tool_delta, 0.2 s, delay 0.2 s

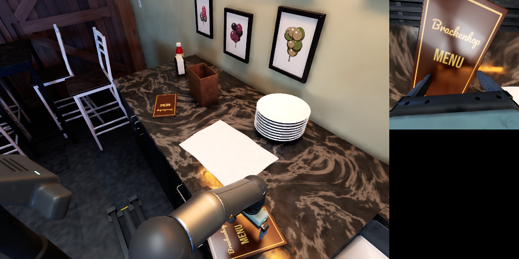R 138 780 369, 2 100 2, -63 0 77, 110. Base. Camera 801, -5 65 76, 100 7 0

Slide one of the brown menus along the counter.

R529557503500500519501 B500500500
